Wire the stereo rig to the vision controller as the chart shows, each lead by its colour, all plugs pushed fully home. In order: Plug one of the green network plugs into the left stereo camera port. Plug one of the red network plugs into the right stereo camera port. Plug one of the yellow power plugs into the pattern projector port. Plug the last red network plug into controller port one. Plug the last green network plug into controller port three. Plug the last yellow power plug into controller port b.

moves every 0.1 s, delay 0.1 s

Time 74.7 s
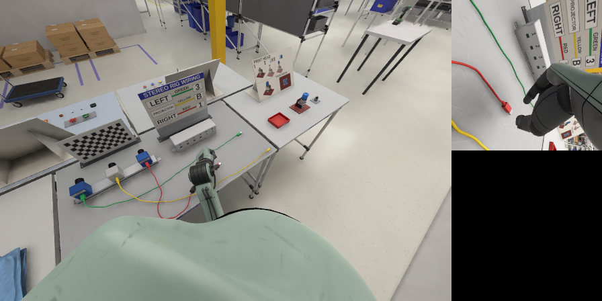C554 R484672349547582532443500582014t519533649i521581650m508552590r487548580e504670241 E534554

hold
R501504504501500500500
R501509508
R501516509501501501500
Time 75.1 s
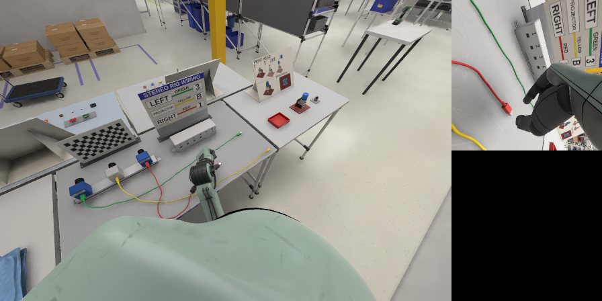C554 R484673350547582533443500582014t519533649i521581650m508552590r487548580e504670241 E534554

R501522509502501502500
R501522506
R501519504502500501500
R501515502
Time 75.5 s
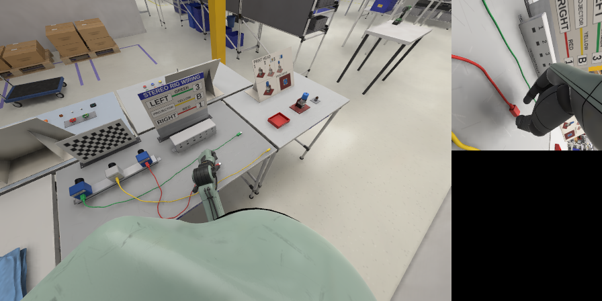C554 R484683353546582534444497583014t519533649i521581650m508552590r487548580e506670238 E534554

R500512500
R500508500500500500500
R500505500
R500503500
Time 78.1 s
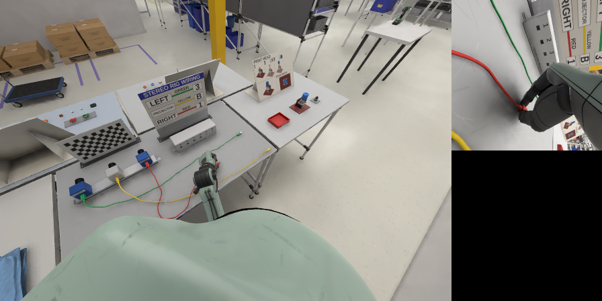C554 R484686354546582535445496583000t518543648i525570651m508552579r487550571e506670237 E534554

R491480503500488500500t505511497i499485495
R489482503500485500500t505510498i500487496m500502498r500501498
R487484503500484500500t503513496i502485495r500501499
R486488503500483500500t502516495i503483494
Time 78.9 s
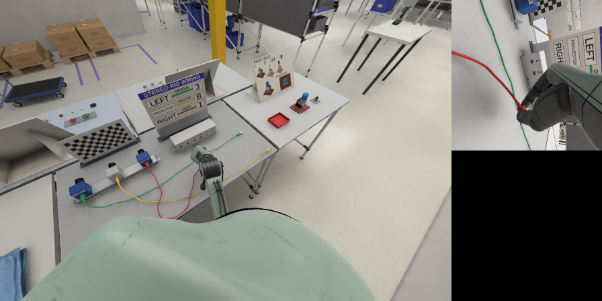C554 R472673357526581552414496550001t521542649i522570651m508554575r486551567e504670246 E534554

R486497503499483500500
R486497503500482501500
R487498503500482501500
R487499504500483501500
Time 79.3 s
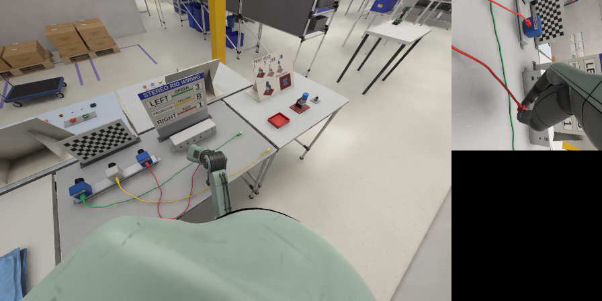C554 R466671358513582556404496528001t521542649i521570651m508554575r486551567e503669250 E534554

R487500504500483501500
R486500504499483500500
R486500505499483500500
R486501506500483501500
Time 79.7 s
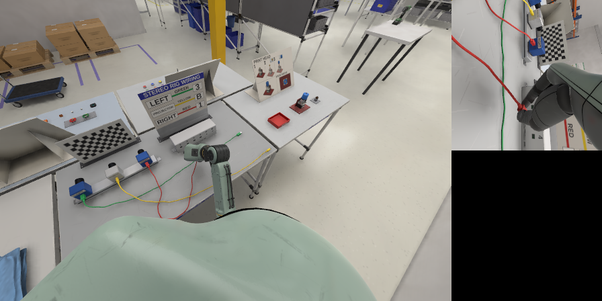C554 R459671360498582558400496502001t521542649i521570651m508554575r486551567e502668258 E534554

R485502506500483501500
R484503507500483500500
R483503508500483500500
R484504509499485500500
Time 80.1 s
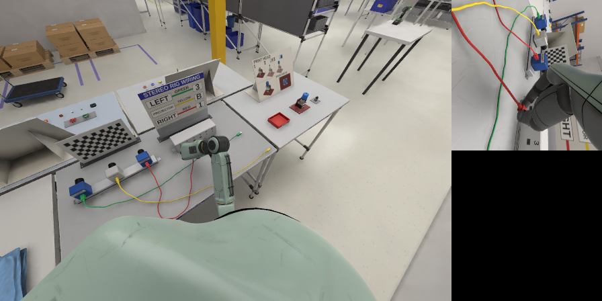C554 R452672363482581555403495476001t521542649i521570651m508554575r486551567e501666268 E534554

R485504509499487500500
R487504509500490501500
R488504509500493501500
R491504508t501519493i504479492
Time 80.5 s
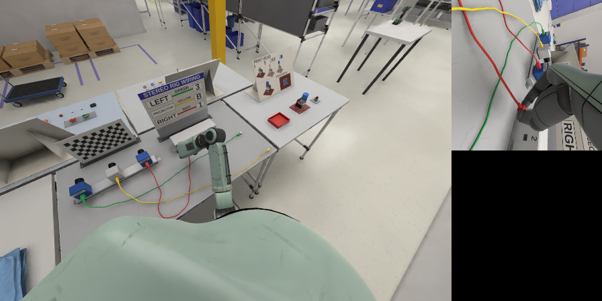C554 R445674366471582550410495457001t521542649i521570651m508554575r486551567e499662278 E534554

R494503506500499500500t500512496i502486495r500501500
R497501503t500509497i502488496
Rt500510497
hold
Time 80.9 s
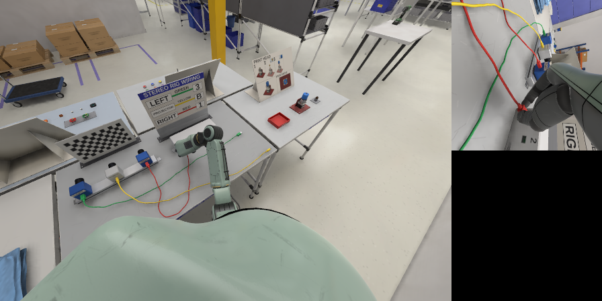C554 R442675369470582549411495454001t520541649i521570651m508554575r486552567e498660281 E534554

hold
hold
R498502502500498501500
R496504504500496502500
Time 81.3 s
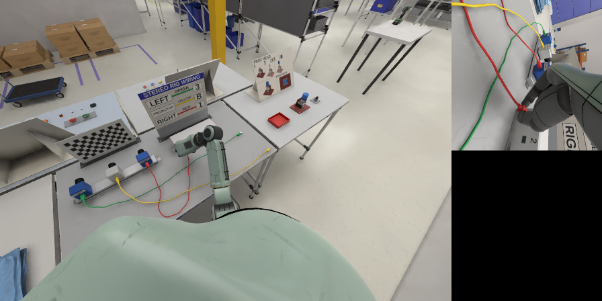C554 R442675369470582549411495454002t519541649i521570651m508554575r486552567e498661281 E534554

R496504506499496502500
R496503507499496501500
R496501507
R496501505
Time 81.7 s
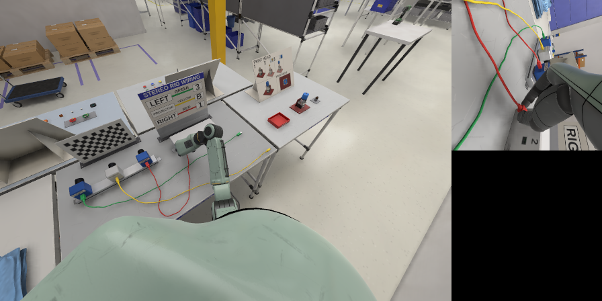C554 R440677372465581547414492449002t519541649i521570651m508554575r486552567e498659284 E534554

R496500504
R497500504
R498500504
R498500503
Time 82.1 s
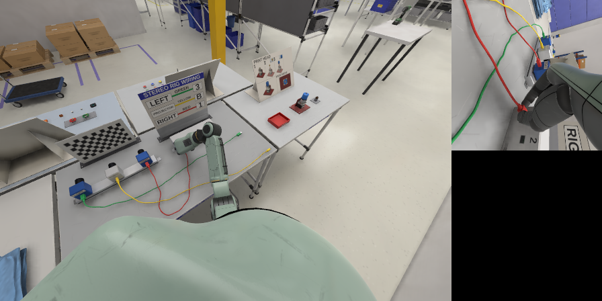C554 R438677374465581546415492448002t519541649i522570651m508554575r486552567e497658287 E534554

R498501503t501512496
R498501504t501515495i502486495
Rt501517494i503483494
Rt501518494i503481493
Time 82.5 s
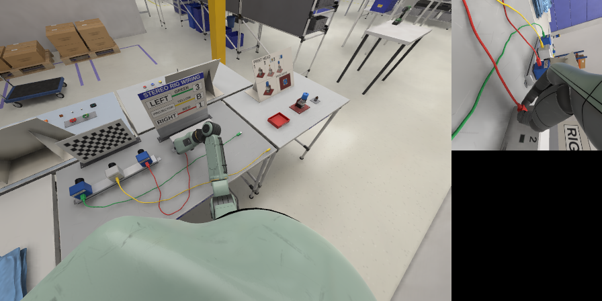C554 R437677375465581546415492448001t520542648i522570651m508554575r486552567e496657288 E534554

Rt501520493i503479492
Rt502522492i504476491
hold
R499500501500499500500t503526490i505473488m500500501
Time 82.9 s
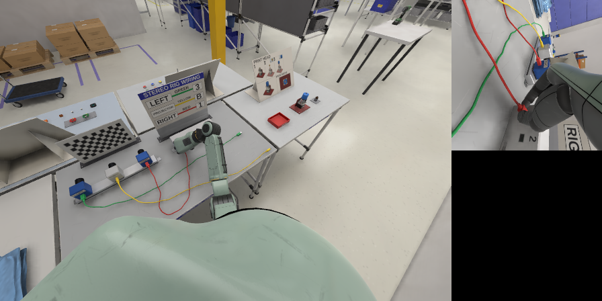C554 R437677375465581546415492448001t520542648i522570651m508554575r486552567e496657288 E534554

R499501502500495500500t503531487i503469485
R499500504500491500500t504535484i506465482
R498500506500492500500
R496501508500495501500
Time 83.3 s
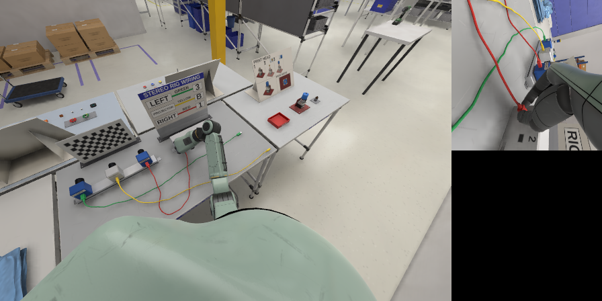C554 R437677376461581544419492443000t520542648i521569650m508554576r486552567e496655291 E534554

R494501508t503534485
R493501509501499500500
R494502509
R494502509
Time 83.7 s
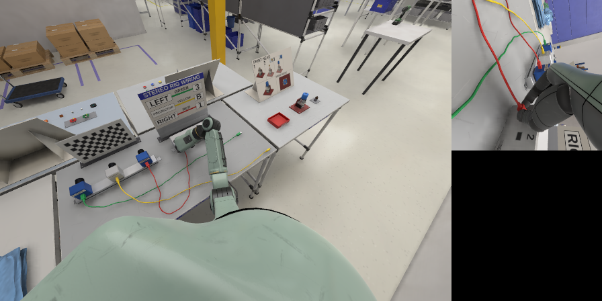C554 R436677377459581541422492438000t522543648i521569650m508554576r486552567e495653295 E534554

hold
hold
R496501506t501526490i505472488
R498501503t500509497i501490497
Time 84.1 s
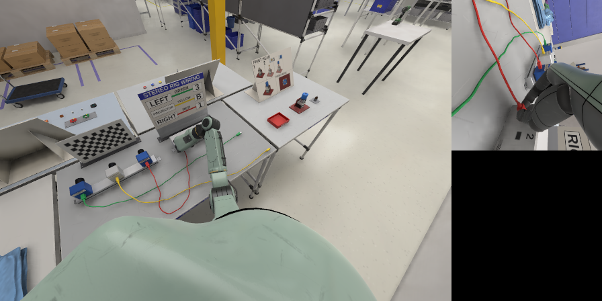C554 R435677378459581541422492438000t522543648i522569650m508554576r486552567e495653296 E534554

R499500501t500499500i499500500
R500500500i500501500
R500500500
Rt500500499i500500499
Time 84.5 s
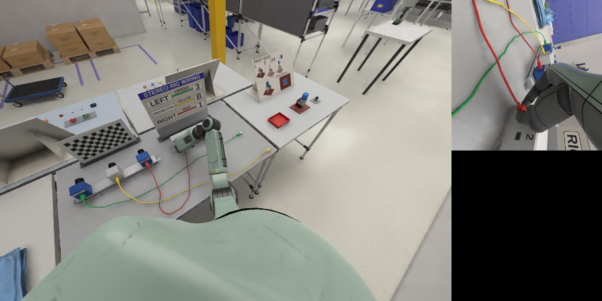C554 R436677377459581542422492438003t522540648i521571651m508554576r486552567e496653293 E534554

R500499500t500498499i499502499
R501499499t499494500i499507499m500499503r500498503
R502497498t498490500i499510499m500499504r500497507
R504494497t498494501i499506500m500499508r500497508
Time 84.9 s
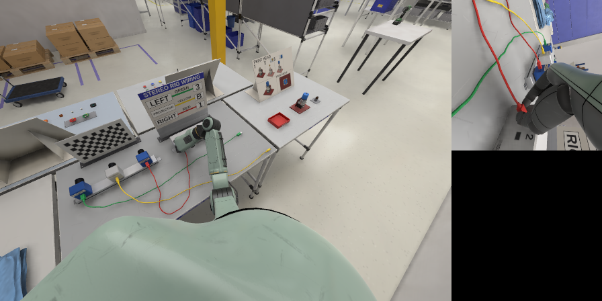C554 R437677376459581542422492438007t522538648i521574650m508554577r486552568e496654293 E534554

R509490497m500500506r500498507
R516488498t499501501m500501505r500499505
R524487501500502500500i500499500m500500503
R532487505500505500500m500500503r500500502
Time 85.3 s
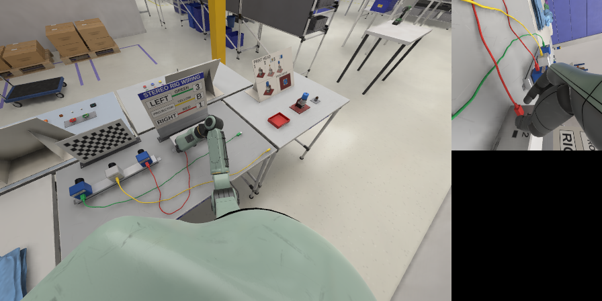C554 R441673375459581542422492439016t520532649i520581650m508553585r487548577e498654293 E534554

R535489508500510499500
R535491510500514499500m500500502
R533493511500517499500m500500502
R530495511500518499500
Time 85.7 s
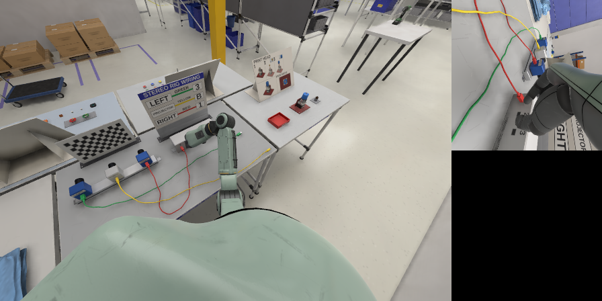C554 R456668379466581548414493450015t520533649i520580650m508553588r487548579e503655292 E534554

R528497511500518499500
R526497511500518499500
R525497511500518499500
R524498511501518499500
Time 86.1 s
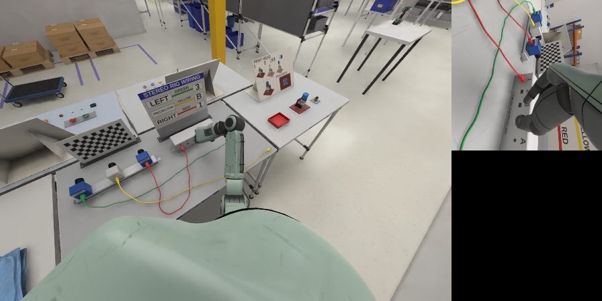C554 R469666384481582555403494476015t520533649i520580650m508553589r487548579e507657288 E534554

R523499511501519498500
R523499511500519498500
R522499511500518499500
R522500512500518499500
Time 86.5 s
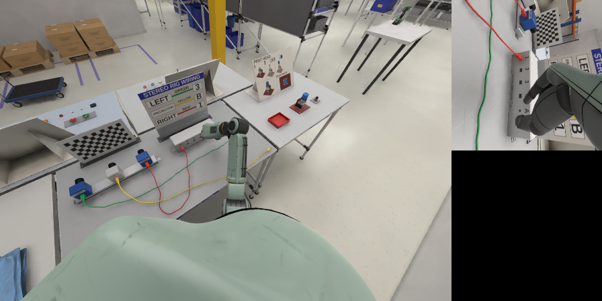C554 R480665389499582557400496504015t520533649i520580650m508553589r487548579e508659285 E534554

R522500512500518499500
R523501512500518498500
R523501513500519498500
R523501514501519499500
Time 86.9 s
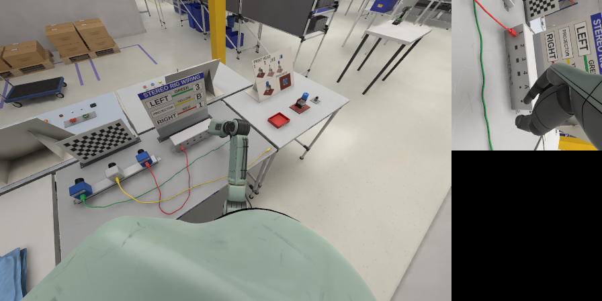C554 R491666394515582555405497531015t520533649i520580650m508553589r487548579e508660283 E534554

R524501514500518499500
R526503515500518498500
R527504517500518498500
R528505517500517499500
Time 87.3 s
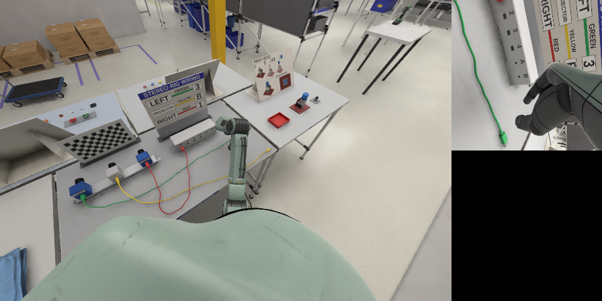C554 R503667401531582548418498557015t520533649i520580650m508553589r487548579e508659285 E534554

R527506516500515499500
R524508514500512499500
R517509510500508499500
R510509506500505499500
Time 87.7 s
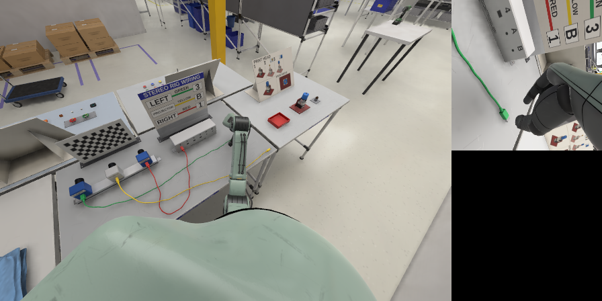C554 R515669407542582539432500574015t520533649i520580650m508553589r487548579e509657288 E534554

R504506502
R501502500500501500500
R500500500
hold
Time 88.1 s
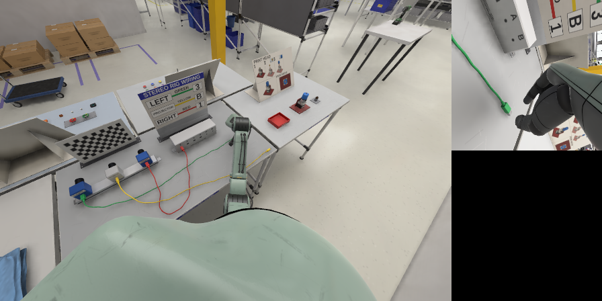C554 R518672409544582536436500577015t520533649i520580650m508553589r487548579e509657289 E534554

hold
hold
R500504503501501500500
R500510507
R500517509501503501500
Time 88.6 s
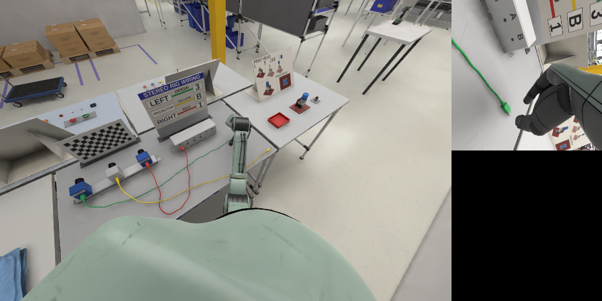C554 R518673410544582536437500578015t520533649i520580650m508553589r487548579e509657289 E534554

R500522509502504502500
R500522506502503501500
R500519503501502501500
R500515501
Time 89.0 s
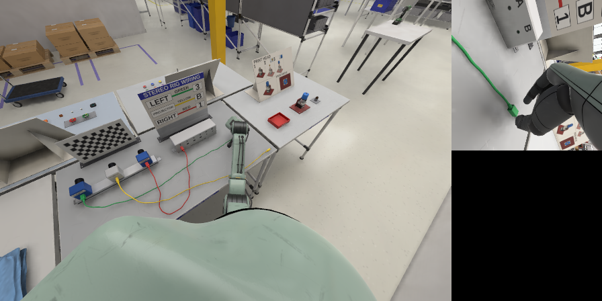C554 R518681413545582536440497580015t520533649i520580650m508553589r487548579e509657288 E534554

R500512500501500500500
R500508500
R500505500
R500503500
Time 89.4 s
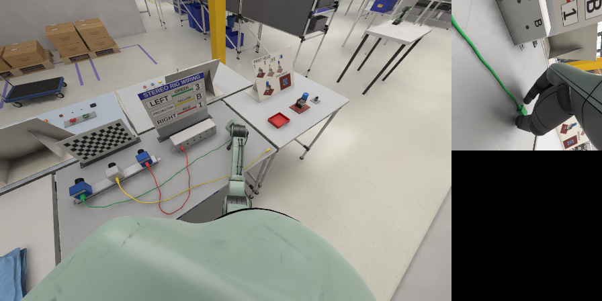C554 R518686413545582536441496581015t519533649i520580650m508553589r487548579e509658287 E534554

hold
Rt501503500i500499500
Rt501506500i500496500
hold
Rt502507500i501495500
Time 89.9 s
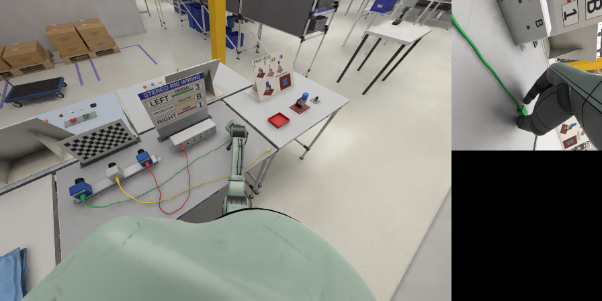C554 R518687413545582536441496581013t517534649i520579650m508553589r487548579e508658287 E534554

Rt502507499i500495500
Rt502507499
Rt502506500i501495500
Rt501501500i501494500
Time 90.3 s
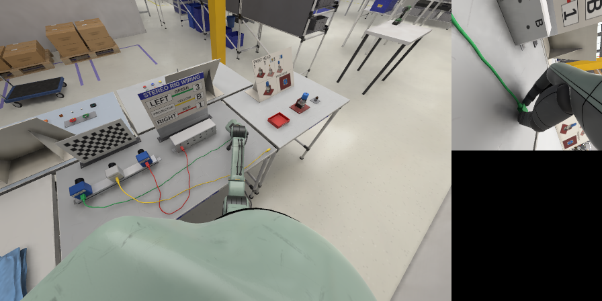C554 R518687414545582537441496581002t518542649i521574650m508553589r487548579e509658287 E534554

Rt502506498i502492498m500499499r500500499
Rt503514495i503484494m500500496r500500497
Rt503522492i504478491r500500496
Rm500500496r500500496
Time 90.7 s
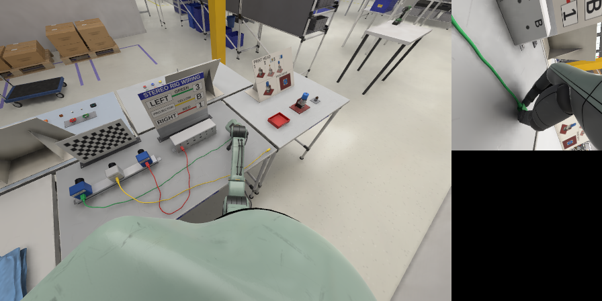C554 R518687414545582537441496581000t519543648i521572650m508553588r487548578e509658287 E534554

Rt502521492i503478491m500500496r500500497
Rt503521492m500500496r500500497
Rm500500496r500501497
R500501499
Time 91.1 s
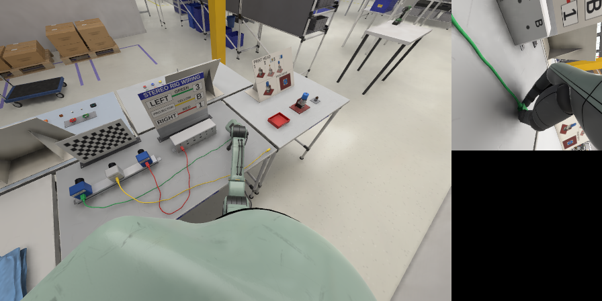C554 R518687414544582537441496581000t518544648i521572650m508553582r487548573e509658287 E534554

R499493498m500500496r500501497
R498484497499499500500
R493476494500495500500t503514495i503484494m500500497r500501497
R489475489500490500500t502508498i502490497m500501498
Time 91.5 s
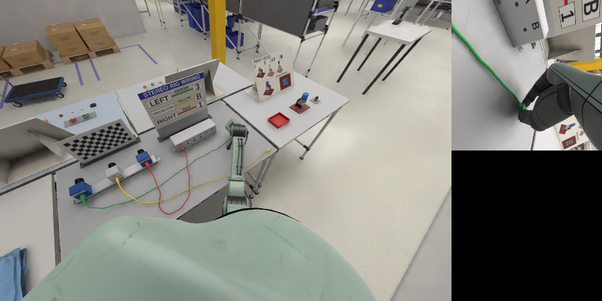C554 R518683413544582537441496580000t518544648i521572650m508553578r487549570e508658287 E534554

R486478485500486500500t502510497i502489497r500501498
R483482484500484500500t502513496i502487496r500502499
R482486483499483500500t502516495i502484495
R482490483499482500500t503518494i503482494
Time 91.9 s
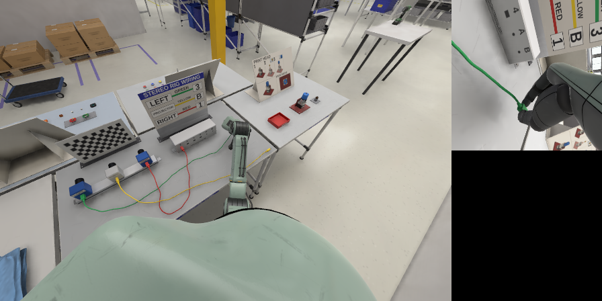C554 R511674407537581545426496567001t519543648i522571650m508554576r486551567e509659285 E534554

R483493484500482500500t503520493i503480493
R483494485500482501500t503522492i503478491
R484495485499482501500
R484496486499482500500
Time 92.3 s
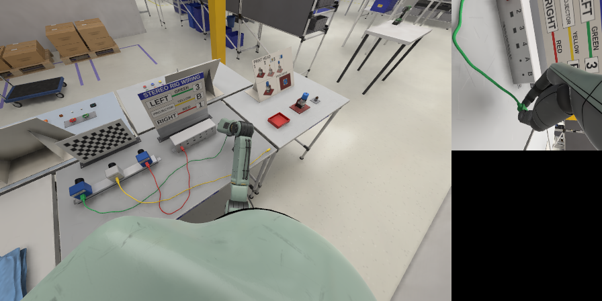C554 R503670400523581554411496545000t518543648i521571650m509554576r486552567e510660283 E534554

R484497487499482500500t504522492i504479492
R484498487499482501500
R484499487499482501500
R484499487500482501500
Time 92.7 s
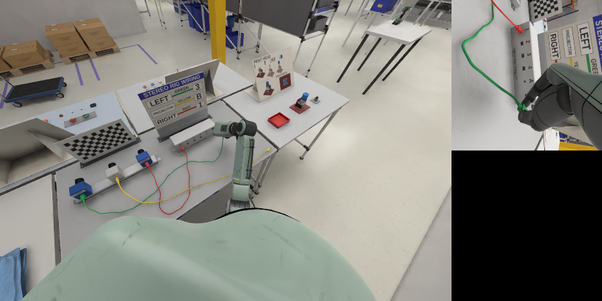C554 R495669394508581557402496519000t518543648i522571650m509554576r486552567e511659284 E534554

R483500488500482500500
R483501488499482500500
R482501488499482500500
R482501489499482501500
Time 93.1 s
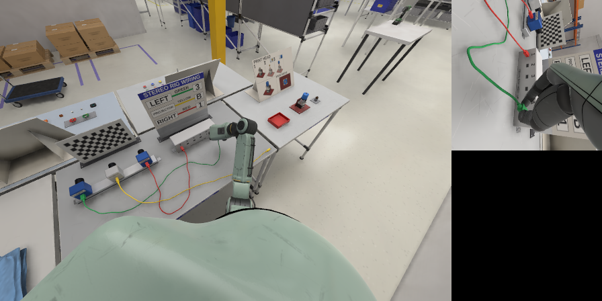C554 R487668389493581558400496492000t518543648i522571650m509554576r486552567e511658286 E534554

R480502489499482501500
R479504489499482500500
R477505490500483500500
R476505491500483500500
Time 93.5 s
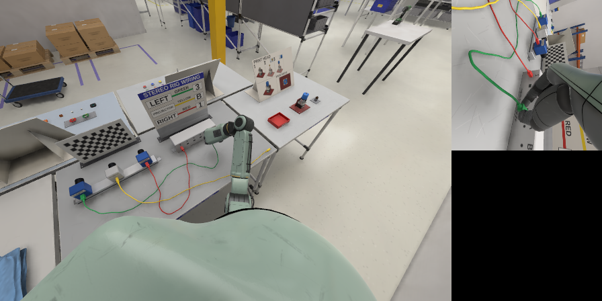C554 R477669383477582553406496465000t518543648i522571650m509554576r486552567e510656290 E534554

R475507492499485500500
R476508496499488500500
R479508501500491501500
R483508504500494501500t505520493i502481493
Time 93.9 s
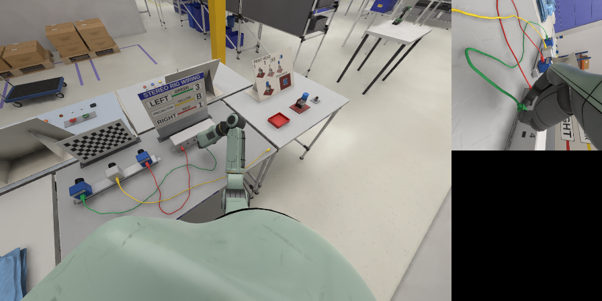C554 R466673380466582546416496445000t518543648i522571650m509554576r486552567e507654294 E534554

R488507505t505518494i502483494
R493505505t504511497i501490497
R497502503500500500500t503510497i501491497
hold
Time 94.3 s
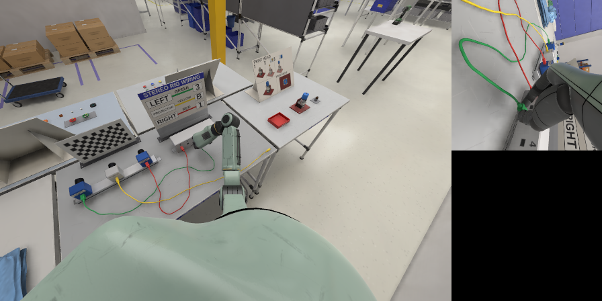C554 R460676382463582544419495441001t519543648i522571650m509554576r486552567e505652296 E534554

R500500499
hold
R500500500
hold
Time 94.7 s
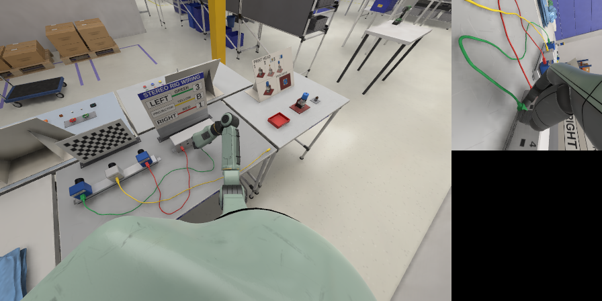C554 R460676382463582544420496441001t520543648i521572650m509554576r486552567e505652296 E534554

R498501503
R495503505499501500500
R494503507498501501500
R495501508
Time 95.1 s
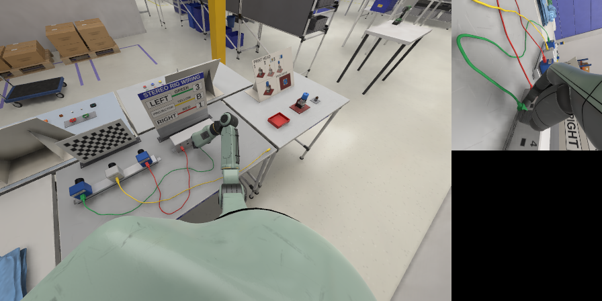C554 R458677384463582544419495441001t520543648i521572650m509554576r486552567e504652297 E534554

R496500507
R496500505
R497500504
R497500504
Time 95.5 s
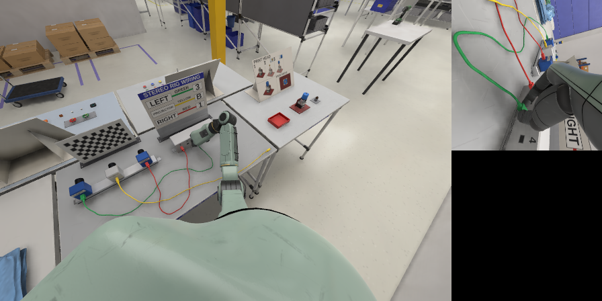C554 R456677387462582543419494442001t520543648i521572650m509554576r486552567e503650300 E534554

R497500504
R498500503
R498501502t500510497
R498501503t500512496i502488496
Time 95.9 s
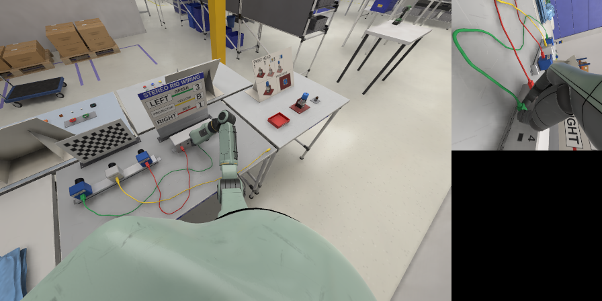C554 R455677388462582543419494442001t520543648i521572650m509554576r486552567e503649301 E534554

Rt500514495i502486495
Rt501517494i503484494
Rt501519494i503482494
Rt501521493i503480493
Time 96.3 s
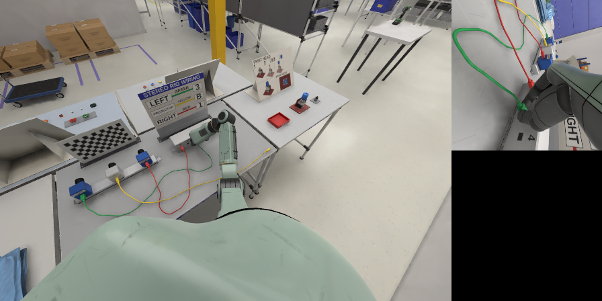C554 R455677388462582543419494442001t520543648i522571650m509554576r486552567e503648302 E534554

Rt502526490i504475490
R497501502t503533486i506467485
R496501504t504533485i507466484
R496501505500498500500t504534485
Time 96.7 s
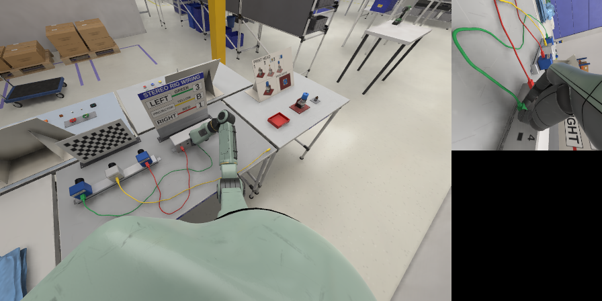C554 R455677389463582543419494442000t520544648i522571650m509554576r486552567e503648302 E534554

R495501506
R494501508500498500500
R493502509
R493502509
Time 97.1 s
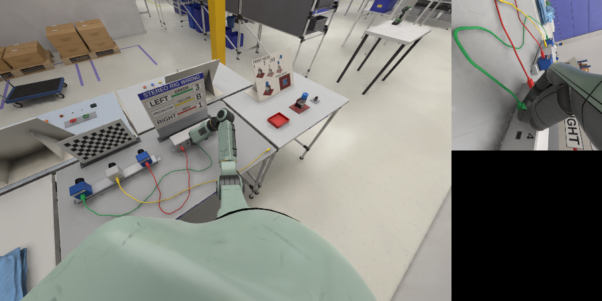C554 R454677391461582542421493439000t521544648i521571650m509554576r486552567e502646305 E534554

R494501508
hold
hold
hold
